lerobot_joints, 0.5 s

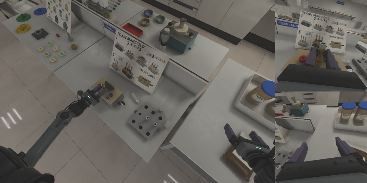R joints 94 81 -122 128 -9 -35 -86, 513 -307 279, 80 17 -58, 21 -98 0, 94. L joints -28 23 16 94 -18 23 -159, 448 418 123, 98 -21 -6, -21 -98 0, 32. Torso joints 762. Base. Head 29 63. Camera 215 31 836, 40 22 -89, 49 -87 0
{"right_j1.pos": 94.0, "right_j2.pos": 81.4, "right_j3.pos": -122.0, "right_j4.pos": 128.4, "right_j5.pos": -8.8, "right_j6.pos": -34.8, "right_j7.pos": -86.2, "right_grip.pos": 100, "left_j1.pos": -27.8, "left_j2.pos": 23.2, "left_j3.pos": 16.4, "left_j4.pos": 93.8, "left_j5.pos": -18.2, "left_j6.pos": 23.3, "left_j7.pos": -159.3, "left_grip.pos": 35, "t1.pos": 762.5, "forward.pos": 0.0, "left.pos": 0.0, "turn_left.pos": 0.0, "pan.pos": 29.4, "tilt.pos": 62.8}

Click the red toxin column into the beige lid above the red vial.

{"right_j1.pos": 94.0, "right_j2.pos": 81.4, "right_j3.pos": -122.0, "right_j4.pos": 128.4, "right_j5.pos": -8.7, "right_j6.pos": -34.8, "right_j7.pos": -86.3, "right_grip.pos": 100, "left_j1.pos": -37.3, "left_j2.pos": 22.3, "left_j3.pos": 19.7, "left_j4.pos": 102.9, "left_j5.pos": -18.3, "left_j6.pos": 22.4, "left_j7.pos": -158.3, "left_grip.pos": 45, "t1.pos": 762.9, "forward.pos": 0.0, "left.pos": 0.0, "turn_left.pos": 0.0, "pan.pos": 29.5, "tilt.pos": 62.9}
